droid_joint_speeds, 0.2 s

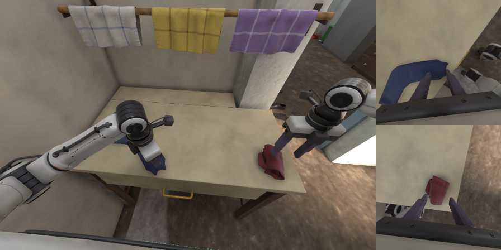R joints 90 62 -100 105 88 -81 -137, 444 -320 888, 0 0 -100, 0 -100 0, 71. L joints 39 34 -50 121 48 -111 13, 395 164 853, 13 3 -99, -75 -65 -12, 48. Torso joints 373. Base. Head 6 49. Camera 148 8 1340, 66 7 -75, 10 -100 0

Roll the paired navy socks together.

[0.01, 0.00, 0.01, 0.01, 0.01, -0.02, 0.00, 0.45, 0.23, -0.03, -0.57, -0.16, -0.01, 0.09, 0.44, 0.62, -0.007, 0.000, 0.000, 0.00, 0.00, 0.00]
